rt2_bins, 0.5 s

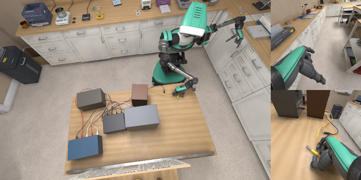R 708 -194 -1, 45 -13 -88, -31 -95 -2, 14, tips 17 27 106, 17 67 108, 6 44 74, -10 40 66, -22 39 60. L 258 449 139, 27 -41 -87, -83 -55 0, 72, tips 15 12 123, 15 -106 123, 6 -43 75, -10 -40 67, -21 -39 60. Base. Camera 1108 -587 1110, -43 0 -90, 10 99 -5

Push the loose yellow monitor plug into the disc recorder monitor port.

0 129 129 133 133 141 129 239 129 134 126 130 118 124 128 128 126 128 127 126 128 128 126 128 128 128 128 128 128 63 128 128 128 128 128 128 128 128 128 128 128 128 128 128 128 128 128 128
